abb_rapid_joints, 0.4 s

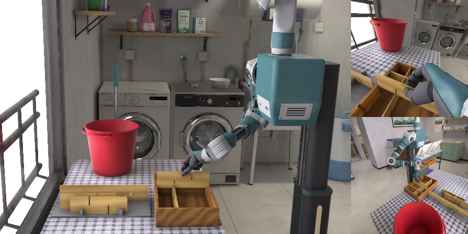R joints -21 46 -33 127 -29 -96 146, 323 -294 860, 52 -7 -85, 4 -99 11, 0, tips 17 42 122, 21 56 124, 4 55 122, -10 38 59, -21 37 55. Torso joints 804. Base. Camera 567 1438 1502, -11 -97 -23, -99 11 2
MoveAbsJ [-21.0,46.5,-33.1,127.2,-28.5,-95.9,146.1], vmax, fine, tool0;
g_MoveTo 0.0;
Set_thumb [16.5,42.1,122.2];
Set_index [21.3,56.4,123.7];
Set_middle [4.1,54.8,122.1];
Set_ring [-10.1,37.7,58.6];
Set_little [-21.1,37.5,54.8];
Set_torso [803.9];
Set_base [0.0,0.0,0.0];

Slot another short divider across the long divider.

MoveAbsJ [-21.0,45.8,-33.5,125.7,-29.1,-94.8,146.6], vmax, fine, tool0;
Set_thumb [18.7,58.7,114.6];
Set_index [20.6,47.9,120.4];
Set_middle [4.5,48.1,118.7];
Set_ring [-10.3,37.6,58.8];
Set_little [-20.4,37.6,54.6];
Set_base [-0.2,0.0,0.0];
